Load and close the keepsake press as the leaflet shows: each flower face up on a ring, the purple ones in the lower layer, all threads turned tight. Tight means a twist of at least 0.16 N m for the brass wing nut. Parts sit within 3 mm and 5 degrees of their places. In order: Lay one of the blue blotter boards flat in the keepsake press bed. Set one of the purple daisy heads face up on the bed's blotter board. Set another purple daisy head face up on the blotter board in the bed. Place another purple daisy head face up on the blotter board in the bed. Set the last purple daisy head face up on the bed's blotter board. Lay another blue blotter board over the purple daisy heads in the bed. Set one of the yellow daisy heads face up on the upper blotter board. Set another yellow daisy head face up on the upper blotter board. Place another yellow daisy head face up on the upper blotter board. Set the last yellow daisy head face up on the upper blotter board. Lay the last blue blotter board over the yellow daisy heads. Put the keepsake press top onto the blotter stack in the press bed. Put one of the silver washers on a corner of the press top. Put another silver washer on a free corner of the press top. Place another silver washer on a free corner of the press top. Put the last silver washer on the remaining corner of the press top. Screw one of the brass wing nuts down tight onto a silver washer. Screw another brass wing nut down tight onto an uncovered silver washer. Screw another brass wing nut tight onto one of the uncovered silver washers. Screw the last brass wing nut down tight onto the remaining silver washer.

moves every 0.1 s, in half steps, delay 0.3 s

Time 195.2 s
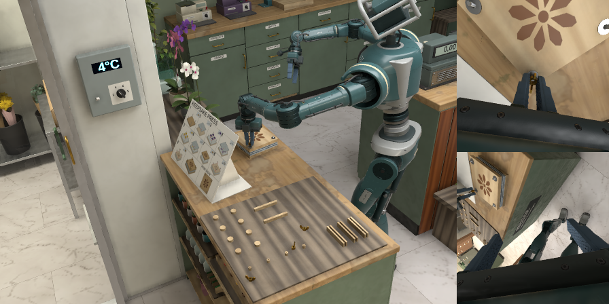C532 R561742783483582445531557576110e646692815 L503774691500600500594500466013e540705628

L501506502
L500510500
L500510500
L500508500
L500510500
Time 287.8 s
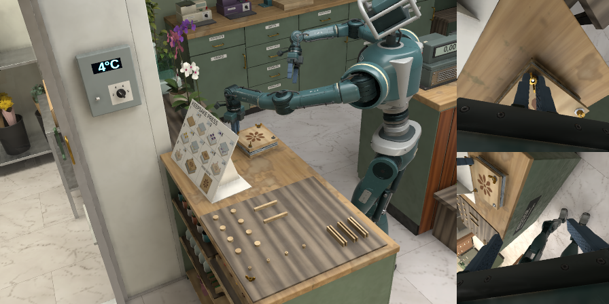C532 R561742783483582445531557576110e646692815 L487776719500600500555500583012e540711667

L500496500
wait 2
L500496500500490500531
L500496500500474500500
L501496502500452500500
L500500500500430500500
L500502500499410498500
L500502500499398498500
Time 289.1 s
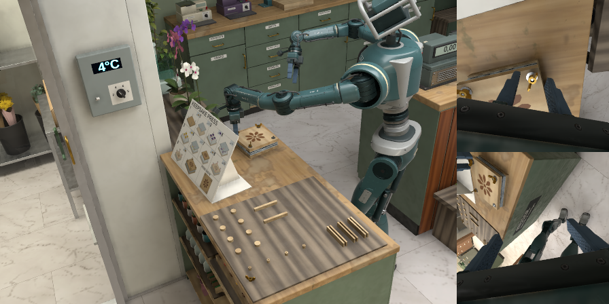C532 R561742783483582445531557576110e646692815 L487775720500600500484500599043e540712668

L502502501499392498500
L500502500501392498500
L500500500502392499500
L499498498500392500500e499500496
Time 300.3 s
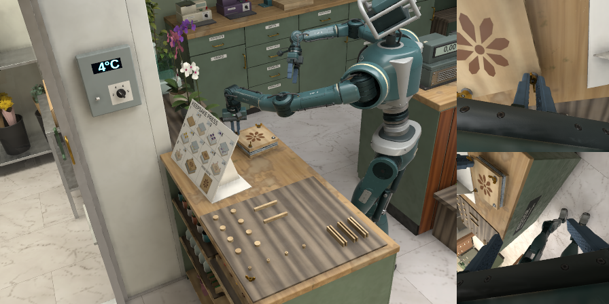C532 R561742783483582445531557576110e646692815 L487776720500600501400500506012e541713668

L500498500501604502500
L500498500501606502500
L500498500499606502500
L500498500499606502500
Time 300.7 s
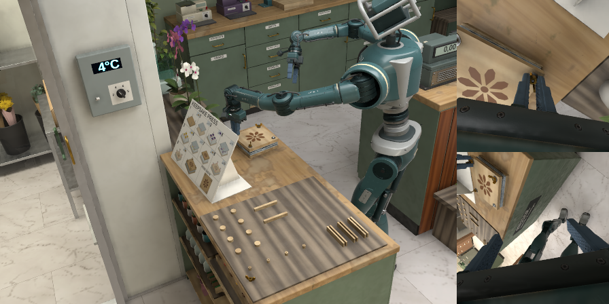C532 R561742783483582445531557576110e646692815 L487776720500600501435500576012e540712668

L500498500500608500500e498490501
L499498498500600500500
L499498498500560500500
L499498498500520500500
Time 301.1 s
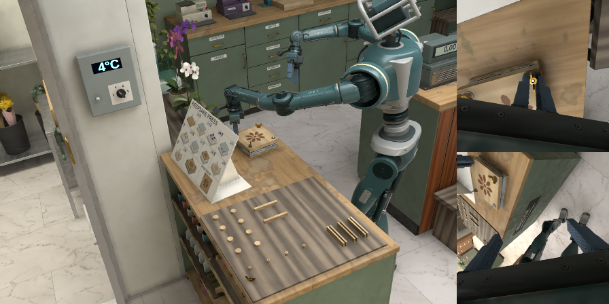C532 R561742783483582445531557576110e646692815 L487776720500600500510500599012e540712668

hold
hold
L500498500500488500531
L500498500500474500500
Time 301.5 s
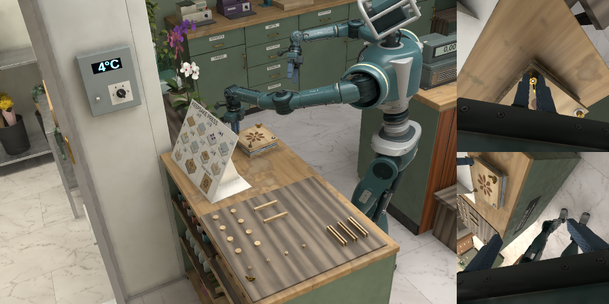C532 R561742783483582445531557576110e646692815 L487776719500600500555500584012e540711668

L500500500500452500500
L500502500500430500500
L501500502500414500500
L500500500500408500500
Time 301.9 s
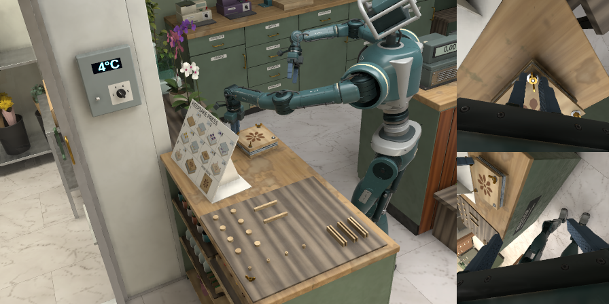C532 R561742783483582445531557576110e646692815 L487775719500600500547499588026e540711668

L500500500499404498500
L500500500501400498500e500498500
L502502501500400500500
L500500500500400500500
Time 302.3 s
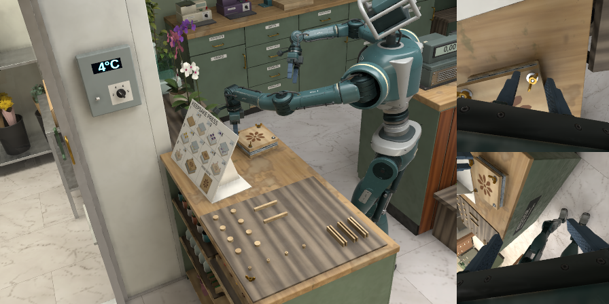C532 R561742783483582445531557576110e646692815 L487776719500600500487500599043e540712668

L500500500502402499500
L500500500500402500500
L500500500499402498500
L500500500501402498500e501498502
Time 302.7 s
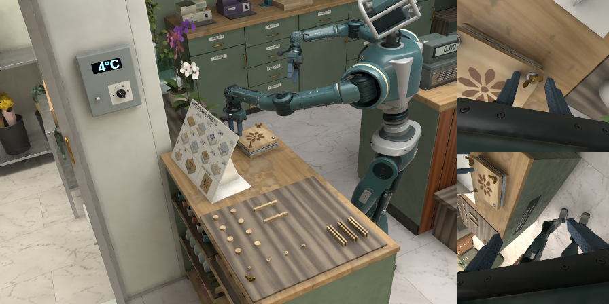C532 R561742783483582445531557576110e646692815 L487776720500600500422500562043e540712668

L500500500500400500500
L500500500500410500460
L500500500500452500460
L500500500500496500460
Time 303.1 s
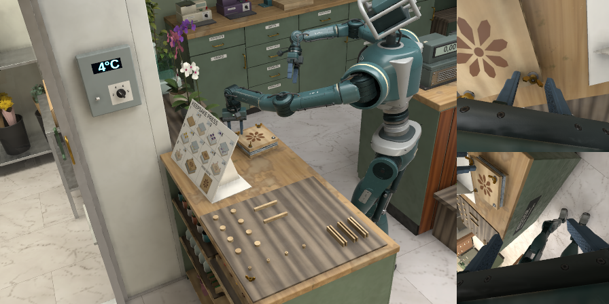C532 R561742783483582445531557576110e646692815 L487776720500600501400500491043e541713668

L500500500500526500468
L502500499500542500500
L502500499500560500500
L500500500500572500500
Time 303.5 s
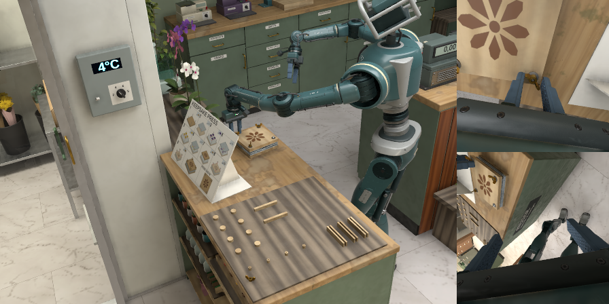C532 R561742783483582445531557576110e646692815 L487776720499600500411499454024e541713668

L500500500500568500500
L500500500500558500500
L500500500500546500500
L500500500500536500500
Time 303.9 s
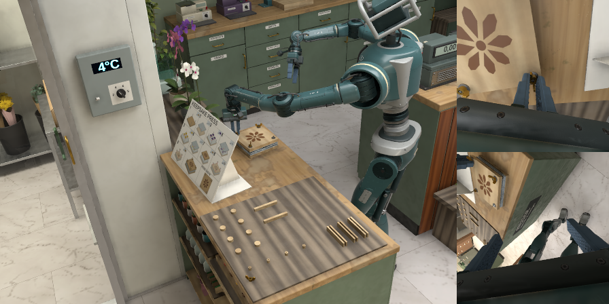C532 R561742783483582445531557576110e646692815 L487776720500600501400500496012e541713667

L500500500498534501500e500492500
L500500500499532502500
L500500500500524500500
L500500500500516500500
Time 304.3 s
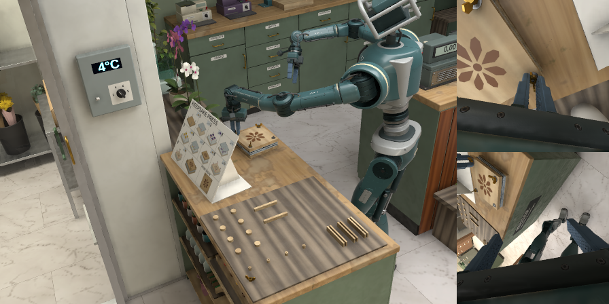C532 R561742783483582445531557576110e646692815 L487776720500600501405500532012e541713668

L500500500500498500500
hold
hold
hold
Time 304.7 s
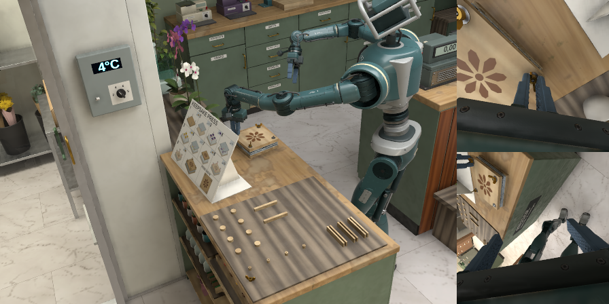C532 R561742783483582445531557576110e646692815 L487776720500600500412500548012e540712668

hold
L500500500500500500521
hold
hold
hold
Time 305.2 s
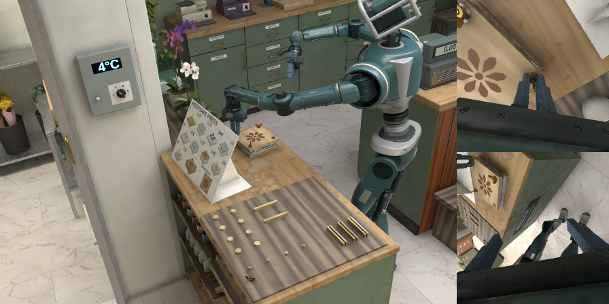C532 R561742783483582445531557576110e646692815 L487776720500600500411500545012e540712668

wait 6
L500502500
hold
hold
hold
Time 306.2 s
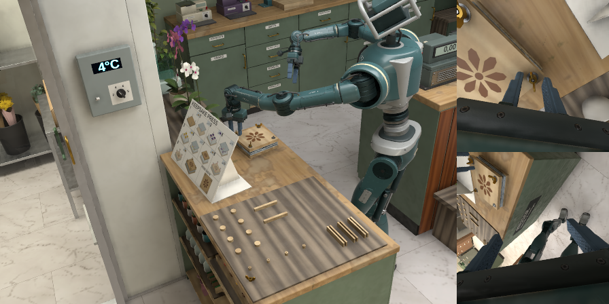C532 R561742783483582445531557576110e646692815 L487776720500600500411500545033e540712668

R508500483 L499466498500500500503
R517500464 L498430494501498502500
R521500458 L492406473503490503500
R518500463 L486398452506482505500
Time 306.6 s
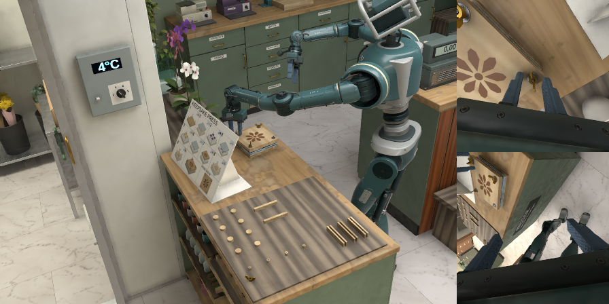C532 R562742783483582445531557576110e646692815 L487775719501600500411500545033e541713668

R510500476 L483396441508478506500
L481400435508476506500e493460427
L479404429510474505500
L477410423510472505500
